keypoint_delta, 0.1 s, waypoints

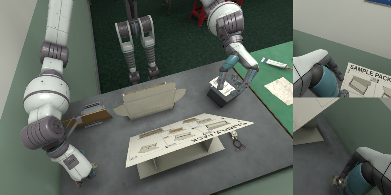R -292 606 12, -16 98 -11, 67 2 -74, 10, tips 21 37 153, 23 78 155, 9 56 79. L 273 432 274, -44 63 -64, -71 18 68, 13, tips 21 -34 153, 23 -82 155, 9 -54 92. Base. Camera 1489, -7 86 50, 100 8 0

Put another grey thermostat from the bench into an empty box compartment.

R521460531502499500488499513t501509497i502491497m500500500 L500499500504501497497502503t500499500i500501500m500500500 B500500500
